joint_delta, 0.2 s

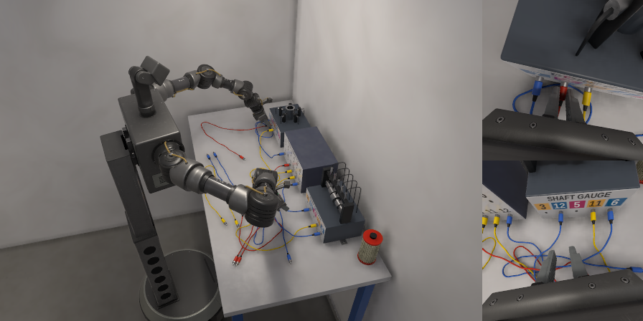R joints 92 62 -115 128 -52 -42 -36, 492 -358 123, 55 0 -84, 0 -100 0, 26. L joints 84 26 -116 57 -38 -1 -65, 744 296 52, 45 -9 -89, -20 -98 0, 13. Torso joints 938. Base. Camera -81 -1320 1413, 27 69 -67, 91 -40 -4

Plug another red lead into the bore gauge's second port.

R499495501494501502500500 L488486502463524509488487 B500500501
